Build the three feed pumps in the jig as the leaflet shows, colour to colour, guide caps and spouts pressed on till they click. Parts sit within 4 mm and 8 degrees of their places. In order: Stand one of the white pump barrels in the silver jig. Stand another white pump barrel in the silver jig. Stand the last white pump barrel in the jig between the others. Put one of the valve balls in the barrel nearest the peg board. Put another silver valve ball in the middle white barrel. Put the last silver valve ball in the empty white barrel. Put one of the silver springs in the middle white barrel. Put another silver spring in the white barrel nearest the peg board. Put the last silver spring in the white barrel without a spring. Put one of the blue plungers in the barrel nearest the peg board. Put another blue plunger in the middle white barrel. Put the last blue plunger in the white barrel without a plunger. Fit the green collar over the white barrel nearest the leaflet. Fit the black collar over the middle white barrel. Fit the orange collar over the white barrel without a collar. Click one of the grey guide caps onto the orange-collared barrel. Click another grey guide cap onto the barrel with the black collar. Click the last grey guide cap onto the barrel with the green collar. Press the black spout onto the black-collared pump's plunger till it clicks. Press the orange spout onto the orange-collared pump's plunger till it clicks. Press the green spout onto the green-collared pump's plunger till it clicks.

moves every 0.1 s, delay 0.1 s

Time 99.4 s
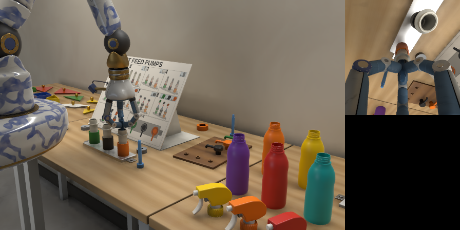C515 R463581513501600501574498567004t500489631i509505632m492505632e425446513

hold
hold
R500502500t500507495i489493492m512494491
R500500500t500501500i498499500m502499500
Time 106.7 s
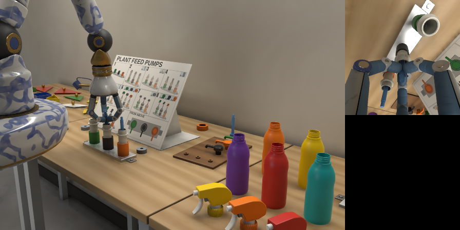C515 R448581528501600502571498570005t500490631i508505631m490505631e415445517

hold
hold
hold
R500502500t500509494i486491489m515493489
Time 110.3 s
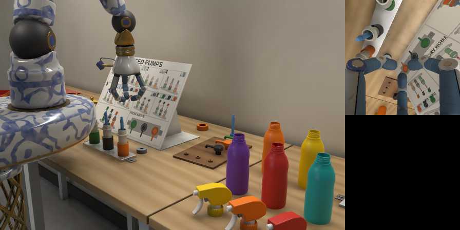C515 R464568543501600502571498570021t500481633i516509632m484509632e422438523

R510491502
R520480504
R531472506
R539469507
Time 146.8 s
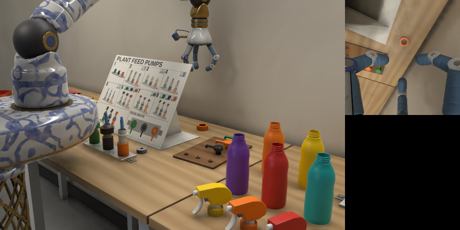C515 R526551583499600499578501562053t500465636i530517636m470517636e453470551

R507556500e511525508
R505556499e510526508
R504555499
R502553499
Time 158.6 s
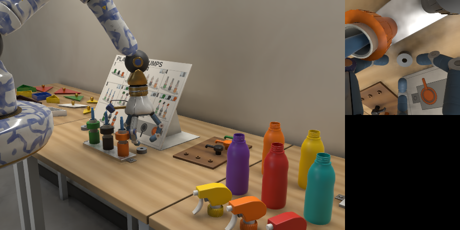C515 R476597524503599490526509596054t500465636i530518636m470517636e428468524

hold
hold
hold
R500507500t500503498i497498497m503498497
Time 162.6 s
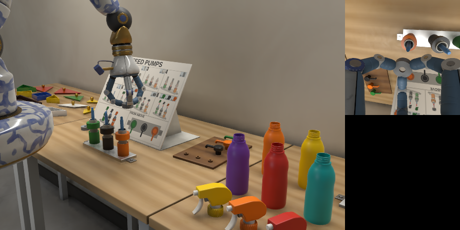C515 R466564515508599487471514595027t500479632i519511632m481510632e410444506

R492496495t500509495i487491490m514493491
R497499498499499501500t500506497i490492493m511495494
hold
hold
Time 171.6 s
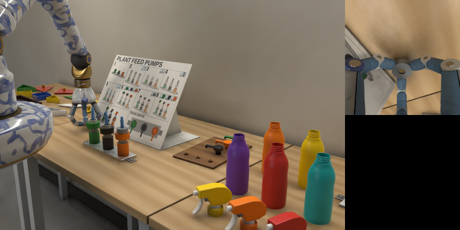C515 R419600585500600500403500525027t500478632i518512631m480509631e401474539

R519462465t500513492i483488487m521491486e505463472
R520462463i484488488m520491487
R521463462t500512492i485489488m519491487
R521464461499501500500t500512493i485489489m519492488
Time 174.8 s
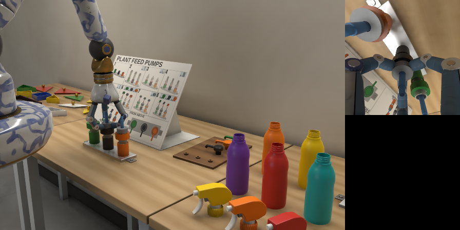C515 R449587528502600499404502527026t500478629i519510629m482510629e422450508

R499504500t500520488i473486479m526485479
R500499500t500520489
R500496499
R500494499t500519489i474486481m525486480
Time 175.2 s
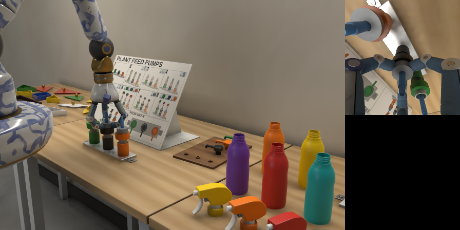C515 R449586528502600499404502527026t500479630i518510629m482510629e421450508

Rt500518489i476486481m525486481
R500497500t500516490i478487483m523487483
Rt500515491i479487484m522488484
Rt500514492i480488486m521489485
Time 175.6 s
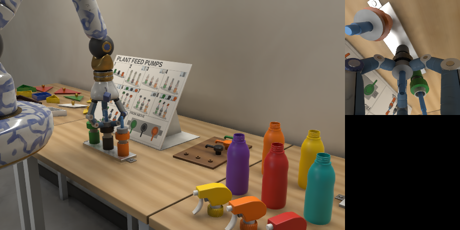C515 R449585528501600499404502527026t500479630i518510630m482510630e420449507

Rt500513493i481489487m520490487
Ri482490487m519490487
Rt500513493i482490487m518490487
Rt500510495i486492491m514492491
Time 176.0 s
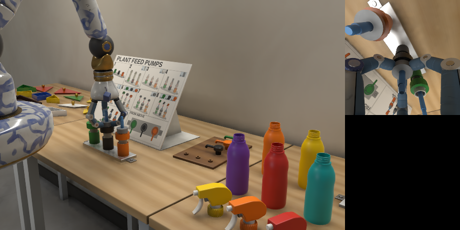C515 R449585528501600499404502527026t500478631i519510630m482510630e420449507

R500502500t500503498i495497497m505497497
R500503500t500500499i500500501m501500500
R500502500t500499500i501500500m500501500
Rt500499500i501501500m499501500
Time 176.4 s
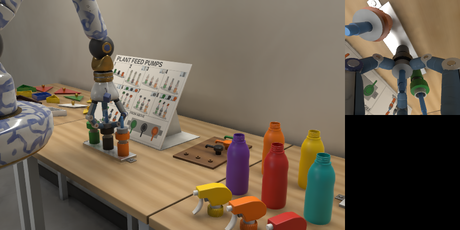C515 R449586528501600499404502527029t500477631i520511631m481510631e421449507

Rt500498499i501501499
Rt500494500i504503500m495503500
Rt500494501i506504501m493504501
R500499500i505503501m494504501
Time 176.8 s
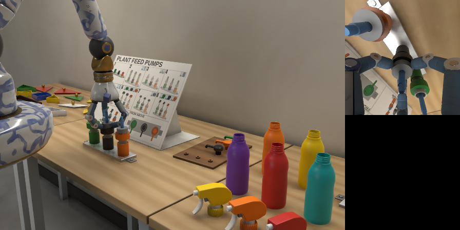C515 R449586528501600499404502527037t500472631i523513631m478512631e421449507

R500494500m497502501e494496499
R500486500i501501501e490492495
R500476500e485486488
R499467500e480483483
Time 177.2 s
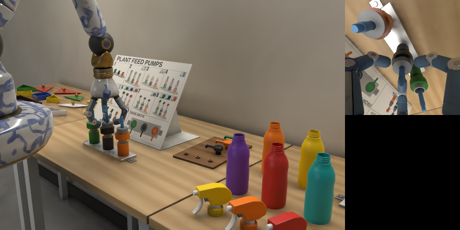C515 R449582528501600499404502527045t500469632i527515632m474515632e419448507

R497463502
R496462504
R495469505
R495478506
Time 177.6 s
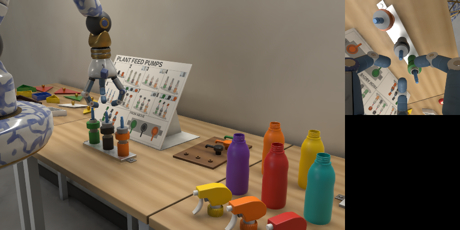C515 R448567529502600500404502527045t500469632i527515633m474515632e410440498

R497489504
R499496502
hold
hold
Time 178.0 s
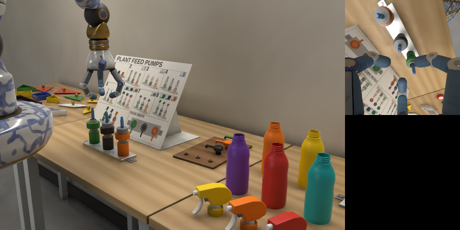C515 R446562530502600499404502527045t500469632i527515633m474515632e406438495

Rt500500501
Rt500494506i505503506m495503506
Rt500479514i519511514m481511514
Rt500464514i529517514m470518514
Rt500462508i533519508m466520508
Rt500470501i527515501m473516501
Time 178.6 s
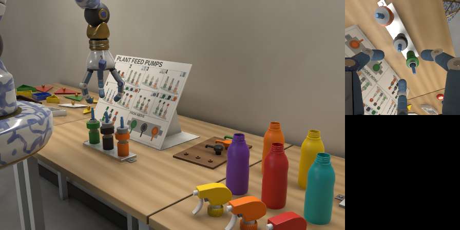C515 R446562530501600499404502527086t500448646i544526646m456525646e406438495

hold
Rt500493498
hold
R498500501t500505500i498499500m502499500
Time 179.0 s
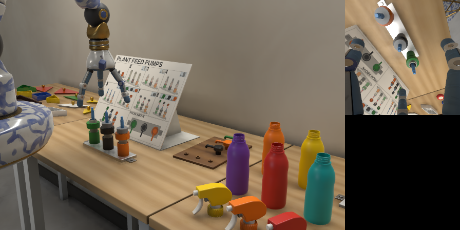C515 R446562530501600499404502527142t500419647i571541647m429541647e406438495

R490502510t500513500i492496500m508496500
R481504521500501500500i490495500m510494500
R471506532500502500500t500509499i491495499m509494499
R465508538500503501500t500505499i491495499m509494499
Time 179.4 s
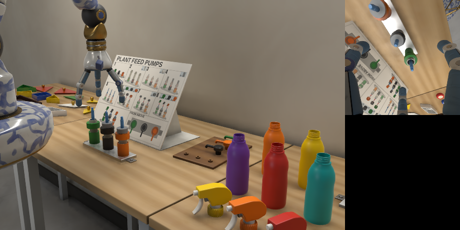C515 R443563535501600499404502527129t500430647i564537647m436537647e405439497

R462508541501504501500t500504500i491495500m510494500
R461508542501505501500t500504500i490494500m511494500
R461508541501506500500t500506500i490494500m511494500e482511525
R462508541500506500500t500507500i490494500m511494500e480513526
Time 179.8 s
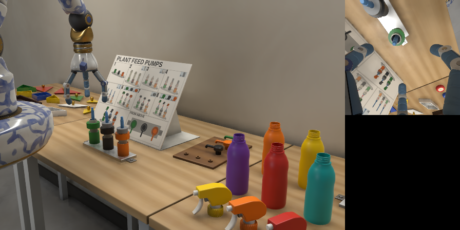C515 R430566549501600499405501532110t500435647i554531647m447530646e401442507

R462508541500505501500t500508500i490494500m511494500e482514525
R462507541501505501500t500508500i490494500m511494500
R462507542501506501500t500509500i490494500m510494500
R462508542501506501500t500509500i490494500m510494500
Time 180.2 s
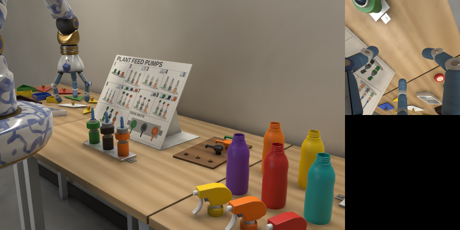C515 R412570569501600499409501540081t500445647i540523647m461522647e393448518

R462508542501505501500t500509500i489494500m509495500
R463508540501505500500t500512500i495497500m504498500
R463507540501505500500t500512500i495497500m503498500
R464507540501504501500t500512500m502499500e480526521
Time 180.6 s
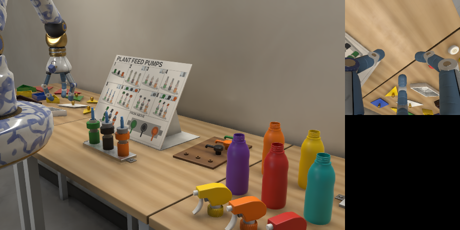C515 R396573587500600499412501548056t500457647i529517647m472516647e385457528

R470506533501503501500t500509498i486492496m514492496
R478505524t500502500i499500500m501499500
R489502512t500501500
R497500505t500500501
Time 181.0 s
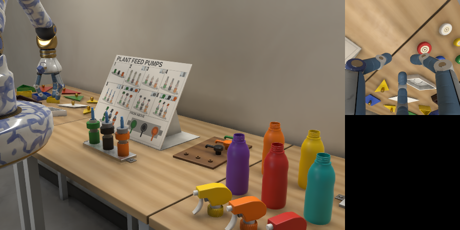C515 R383576602500600499414501552036t500469646i521512645m479512645e378467536

hold
Rm499501500
hold
hold
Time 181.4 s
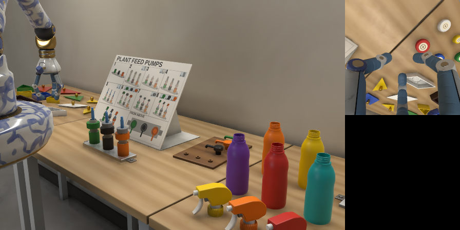C515 R383576603500600500414500552045t500469647i526515647m474515646e378468536

B502500500
B508500500
B517500500
B526500500
B533500500
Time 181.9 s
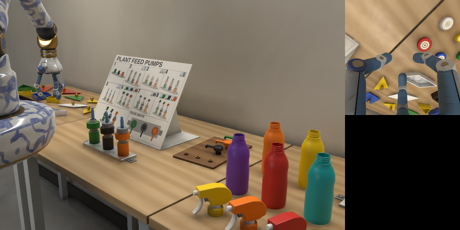C515 R385576605500600500414500552045t500469647i526515647m474515646e380468538

B538500499
B540500499
B541500500
B539500500
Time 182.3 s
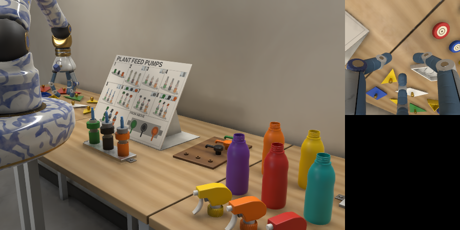C515 R396576616500600500414500552045t500469647i526515647m474515646e391468549

B536500500
B529500500
B521500500
B513500500
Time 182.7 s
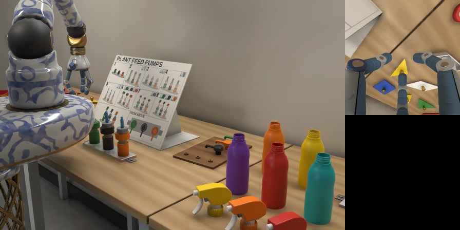C515 R406576626500600500414500552045t500469647i526515647m474515646e402468559

hold
hold
hold
hold
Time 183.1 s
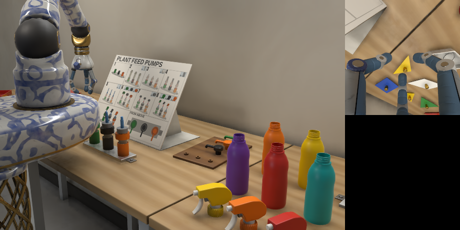C515 R409576629500600500414500552045t500469647i526515647m474515646e405468562

hold
R504500504501505501500
R508500508501511501500
R512501512501516501500
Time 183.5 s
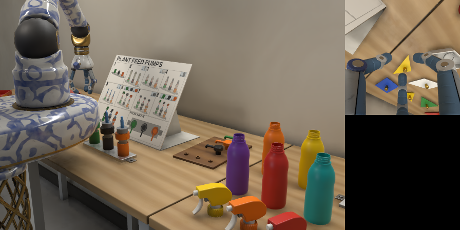C515 R410576629499600501416499554045t500469647i526515647m474515646e405468562

R513501514502518502500
R515501515503519502500
R515501515503520502500
R515501515502520502500
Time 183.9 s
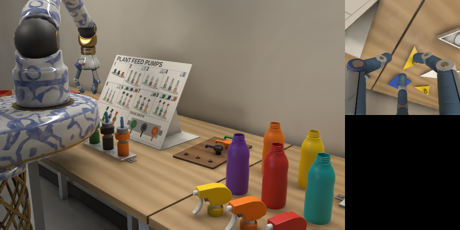C515 R415576635498600504432496573045t500469647i526515647m474515646e407471564

R515502515502519502500
R515501515503519501500
R515501515503520501500
R514501515503520502500
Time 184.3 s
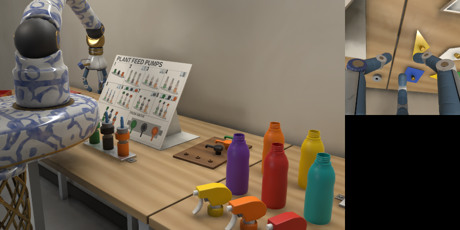C515 R422577641497600508456492589045t500469647i526515647m474515646e409475567

R514502515502519502500
R515501514502519502500
R516502513502519502500
R517502512502520502500
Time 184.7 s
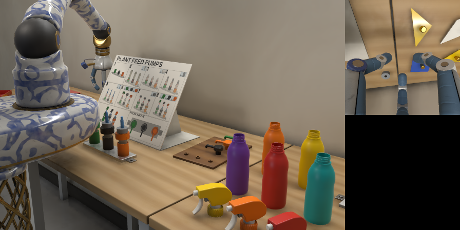C515 R428578648497599511483488598045t500469647i526515647m474515646e412480569

R517503511502520502500
R517504510502520502500
R518504508501519502500
R519504507501519502500
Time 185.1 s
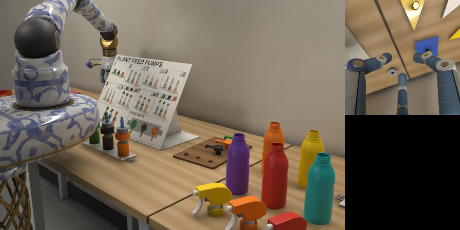C515 R435579652498599515512486598045t500469647i526515647m474515646e415486571

R519505506501519503500
R520506505501519503500
R521505505501520503500
R520506504500519503500
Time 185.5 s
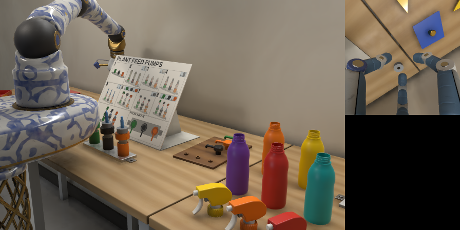C515 R443581655499599516540486591045t500469647i526515647m474515646e419491573

R520506504500519503500
R521507503500520502500
R520507503500520502500
R518510503501519503500
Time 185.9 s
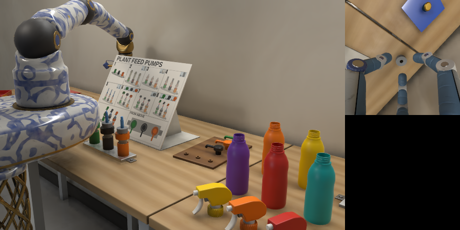C515 R451583657499599517562487578045t500469647i526515647m474515646e424497574

R516516502500519503500
R513520500500518503500
R509520499500515503500
R505512499500509502500
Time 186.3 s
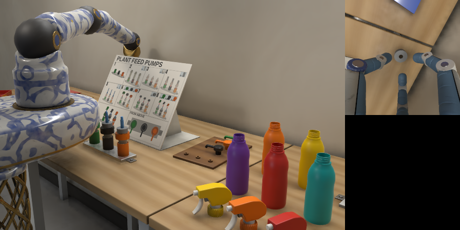C515 R458590657500599516583491555045t500469647i526515647m474515646e428505575

R502505500
hold
hold
hold
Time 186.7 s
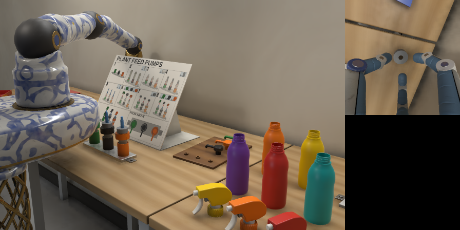C515 R460594657500599516588492548045t500469647i526515647m474515646e430509575

hold
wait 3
R500510500
R500519500
R500520501
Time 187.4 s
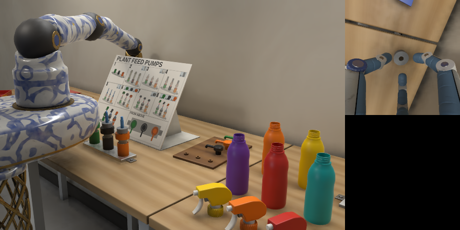C515 R460596657500599516587492548045t500469647i526515647m474515646e430510575

R500514500
R500507500
hold
hold
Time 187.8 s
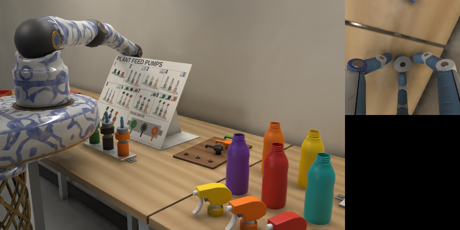C515 R460601657500599516587492548045t500469647i526515647m474515646e431515575

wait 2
Rt500503500i497498500m502499500
Rt500509500i495497500m507496500
Rt500505500m508495500
Rt500505500i495497500m504498500
